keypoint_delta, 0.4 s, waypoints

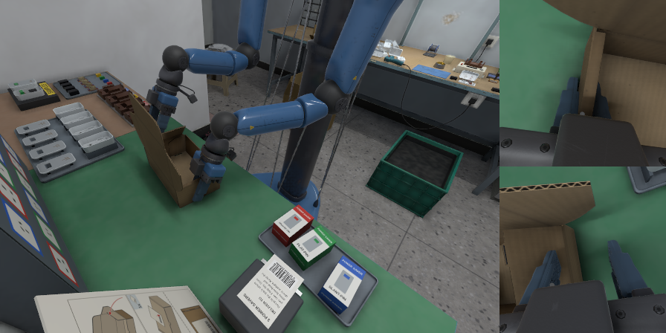R -284 429 634, -35 86 -37, -62 8 78, 60. L -126 521 438, -36 88 -31, -62 2 78, 13. Base. Camera 542, 4 67 74, 100 -6 0

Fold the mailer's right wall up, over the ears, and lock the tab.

R527513464492506510486494517 L500507500502496492496496499 B500500500
